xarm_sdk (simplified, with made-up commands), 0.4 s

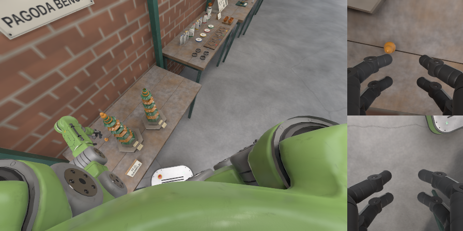R 168 -503 277, 0 0 -100, 35 93 0, 36, tips 18 -26 147, 18 26 147, -18 26 146, -18 -26 146. L 424 502 106, -1 -1 -100, -87 49 0, 36, tips 18 26 146, 18 -26 146, -18 -26 147, -18 26 147. Base. Camera 96 -9 909, 48 -7 -87, -15 -99 0
right.set_servo_cartesian([168.4, -502.9, 276.7, 179.9, 0.1, 159.2])
right.set_gripper_position(242)
right.move_thumb(18.1, -25.8, 147.1)
right.move_index(18.4, 26.0, 146.9)
right.move_middle(-18.4, 25.8, 146.3)
right.move_ring(-18.4, -25.8, 146.5)
left.set_servo_cartesian([424.3, 502.4, 105.7, 179.9, -0.7, -119.1])
left.set_gripper_position(243)
left.move_thumb(18.2, 26.4, 146.4)
left.move_index(18.4, -25.6, 146.4)
left.move_middle(-18.4, -26.0, 146.6)
left.move_ring(-18.4, 26.0, 146.9)
base.move(0.0, 0.0, 0.0)

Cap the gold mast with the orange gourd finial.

right.set_gripper_position(241)
right.move_thumb(18.1, -25.9, 147.1)
right.move_index(18.4, 26.2, 146.8)
right.move_middle(-18.4, 25.9, 146.3)
right.move_ring(-18.4, -25.9, 146.4)
left.set_servo_cartesian([458.2, 490.4, 80.7, 180.3, 0.0, -119.1])
left.set_gripper_position(244)
left.move_thumb(18.2, 26.2, 146.8)
left.move_index(18.4, -26.5, 146.9)
left.move_middle(-18.4, -25.9, 146.8)
left.move_ring(-18.4, 25.4, 146.5)
base.move(0.1, -0.1, 0.0)
